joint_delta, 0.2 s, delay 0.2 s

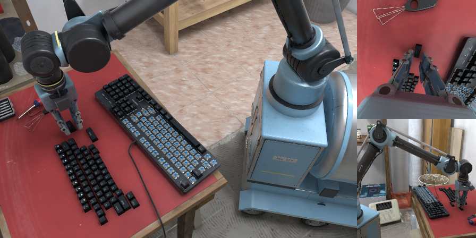R joints -31 34 114 0 89 -104, 933 398 41, 0 0 -100, -71 -71 0, 24. Camera 533 871 763, 11 -60 -79, -98 -19 1

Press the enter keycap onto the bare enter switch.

R499509518500500501500
